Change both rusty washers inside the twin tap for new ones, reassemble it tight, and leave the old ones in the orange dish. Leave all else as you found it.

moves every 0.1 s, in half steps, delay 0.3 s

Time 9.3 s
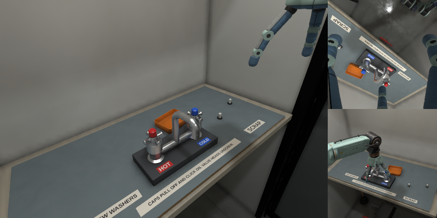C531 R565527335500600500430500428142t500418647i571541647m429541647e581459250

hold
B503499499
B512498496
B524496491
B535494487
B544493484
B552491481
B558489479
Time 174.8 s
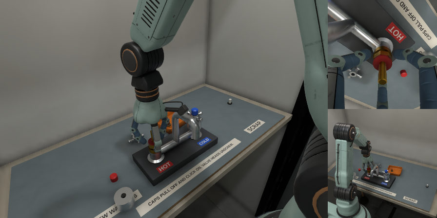C531 R486585349500600500425500434046t500469647i527516646m473516646e531460308

R500498500500604500500
R500500500500604500500
R500500500500604500500
R500500500500604500500
R500500500500604500500
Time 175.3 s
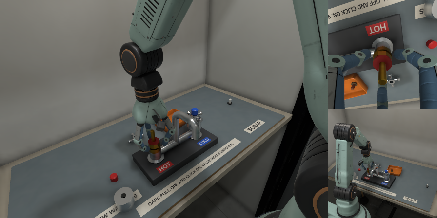C531 R486585349500600500403500525046t500469647i527516646m473516646e530460308

R500500500500604500500
R500500500500604500500
R500500500500604500500
R500500500500606500500
R500500500500606500500
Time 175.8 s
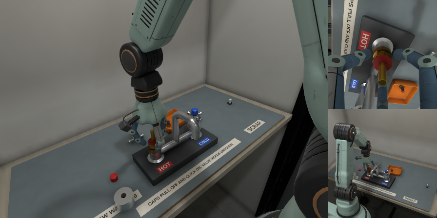C531 R486585349500600500467500594046t500469647i527516646m473516646e530460308

R500500500500600500500
R500500500502580501500
R500500500502556501500
R500500500500528500500
hold
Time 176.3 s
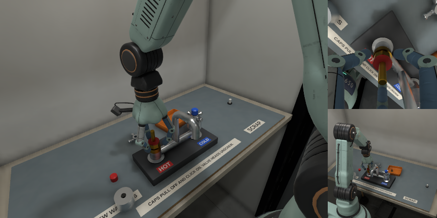C531 R486585349500600500558500582046t500469647i527516646m473516646e530460308

hold
R500500500500496500500t500506500i496497500m505497500
Rt500512500i490494500m510494500
R500500500500496500500t500512500m510494500
R500500500500494500500t500505500i493496500
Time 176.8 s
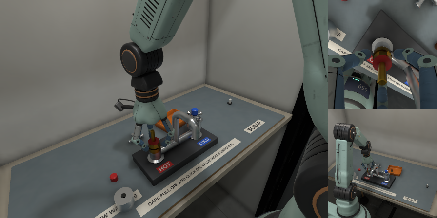C531 R486586349500600500572500570045t500469647i527515646m473516646e530460308

R500500500500472500500t500508495i491495495m510494494
R502500501500446500500t500521488i476486484m525485483
R500500500500422500500t500531480i465479471m536480470
R500498500500404500500t500529483i468480475m534482474
R500496500500398500500i468479474m535483473
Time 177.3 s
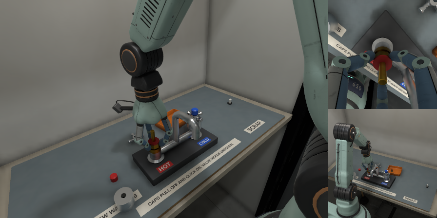C531 R486585349500600500559500581029t500477647i519512647m480511647e530460308

R500496500500398500500t500529482i467478472m536483471
R500496500500398500500
R500496500500396500500
R500496500500396500500
R500496500500398500500
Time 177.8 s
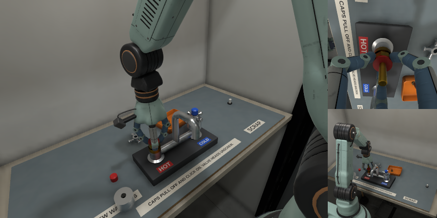C531 R486586349500600500473500596027t500479645i518512645m481509645e530460308

R500496500500396500500i468477472m537483472
R500496500500398500500
R500496500500398500500
R498496499500396500500
R498496499500396500500
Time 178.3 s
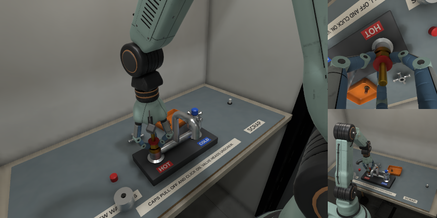C531 R486586349500600500405500532027t500479645i518512645m481509645e530460308

R500496500500398500500
R498496499500398500500t500529483i467477472m537484472
R500496497500396500500
R501496498502398501500
R501496498502396501500
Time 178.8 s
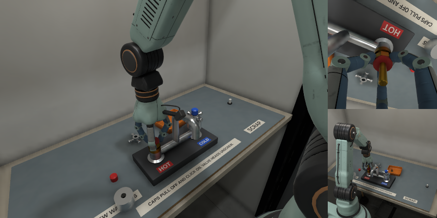C531 R486586349500600500421500439027t500479645i518511645m481510645e530460308

R501494498500396500500
R501494498501396498500
R501494498500398500500
R501494498500404500500
R501494498500438500500
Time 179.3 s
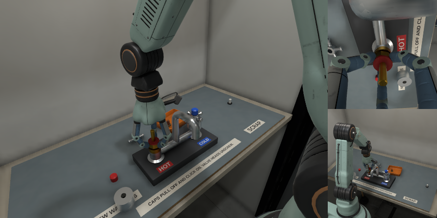C531 R486586349500600500506500400027t500479645i519511645m481510645e530460308

Ri467476472m537484472
hold
hold
R503494500500502500500t500516493i481486489m521491489
R503494500500504500500t500501500i499500500m500499500
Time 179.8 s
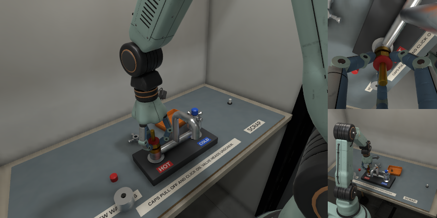C531 R486585349500600500558500418027t500478645i519511645m481510645e530460308

R503496500500508500500t500498500i501501500m498501500
R503496500500516500500t500497500i503502500m497502500
R500498500500548500500t500495499i505503499m495503499
R500500500500584500500t500494500i506503500m494504500
R500502500500600500500m496503500
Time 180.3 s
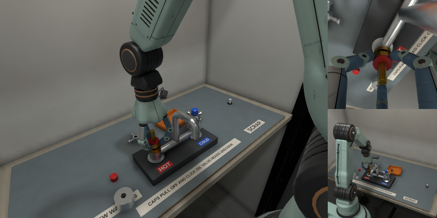C531 R486585349500600500554500416032t500475646i521512646m479511646e530460308

R500500500500602500500t500498501m498502501
R500500500500604500500
R500500500500606500500
R500502500500604500500
R500502500500604500500
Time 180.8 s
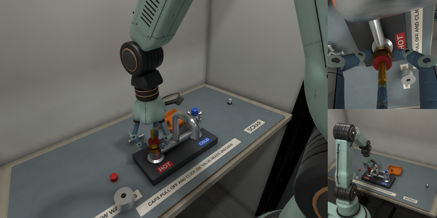C531 R486585349500600500476500403045t500469647i526515646m473515646e531460308

R500500500500602500500
R500500500500602500500
R500500500500604500500
R500500500500604500500
R500500500500602500500
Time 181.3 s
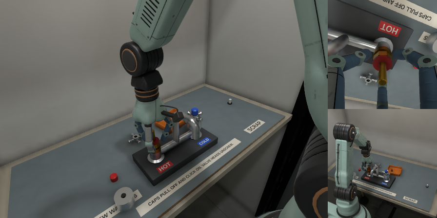C531 R486585349500600500406500467045t500469647i527515646m473515647e530460308

R500500500499604502500
R500500500499606502500
R500500500500604500500
R500500500500604500500
R500500500500604500500
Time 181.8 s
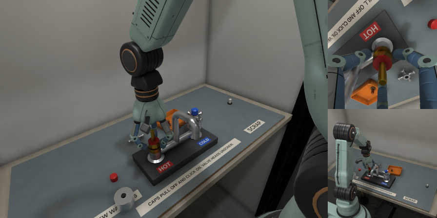C531 R486585349500600500420500560045t500469647i527515646m473515647e530460308

R500500500500604500500
R500500500500604500500
R500500500500604500500
R500500500500598500500
R500500500500578500500
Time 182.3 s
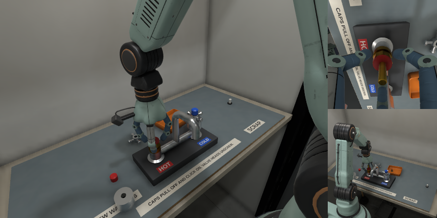C531 R486585349500600500507500600045t500469647i527515646m473515647e530460308

R500500500500556500500
R500500500500528500500
hold
hold
R500498500500496500500t500506500i496498501m505497500
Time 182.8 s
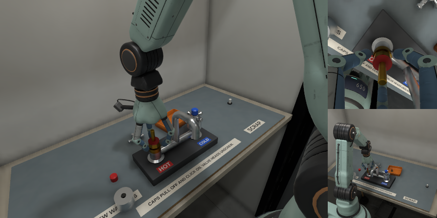C531 R486585349500600500571500571045t500469647i527515646m473515647e530460308

Rt500512500i491495501m511494500
R500500500500496500500t500513500i490495500m511494500
R500500500500494500500t500502499i497499499m502499499
R500500500500472500500t500510494i487493493m514492492
R500502500500446500500t500522487i473484482m528484481
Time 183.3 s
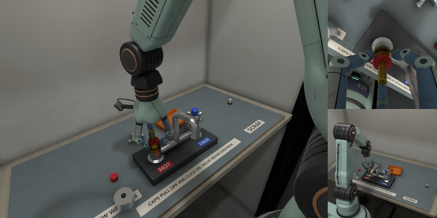C531 R486585349500600500571500571032t500477647i522512647m479512647e530460308

R500500500500422500500t500526485i470481478m532482477
R500498500500404500500t500522489i475483483m528485482
R499498502500398500500t500523488i473482482m529484481
R499498502500398500500t500525486i470480478m532482477
R500498500500396500500t500528483i467478474m535480473
